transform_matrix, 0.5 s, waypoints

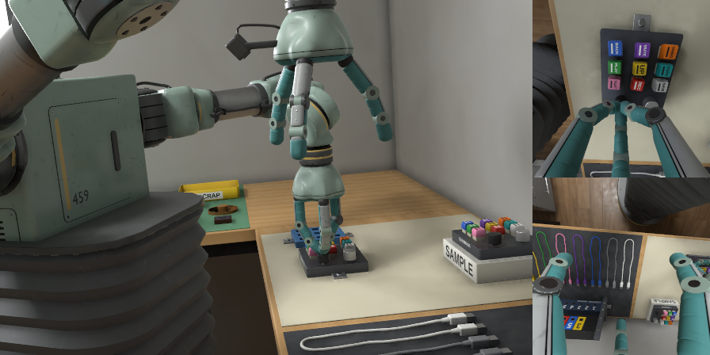R 452 -18 285, 0 0 -100, 0 100 0, 142, tips 0 -82 147, 71 41 147, -71 41 147. L 353 282 51, 0 1 -100, 52 85 1, 0, tips 0 5 146, 5 -4 146, -5 -3 146. Base. Camera 662 -716 374, -37 91 -18, 93 36 -9
right matrix: -1.000 0.003 -0.002 0.452 0.003 1.000 0.000 -0.018 0.002 0.000 -1.000 0.285; gripper: 0.142; thumb: 0.000 -0.082 0.147; index: 0.071 0.041 0.147; middle: -0.071 0.041 0.147
left matrix: -0.854 0.520 0.000 0.353 0.520 0.854 0.007 0.282 0.004 0.006 -1.000 0.051; gripper: 0.000; thumb: 0.000 0.005 0.146; index: 0.005 -0.004 0.146; middle: -0.005 -0.003 0.146
base: 0.000 0.000 0.000

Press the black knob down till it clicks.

right matrix: -1.000 0.003 -0.002 0.452 0.003 1.000 0.000 -0.018 0.002 0.000 -1.000 0.286
left matrix: -0.856 0.516 0.001 0.354 0.516 0.856 0.000 0.282 -0.001 0.001 -1.000 0.054; gripper: 0.065; thumb: 0.000 -0.035 0.110; index: -0.039 0.022 0.088; middle: 0.037 0.021 0.090
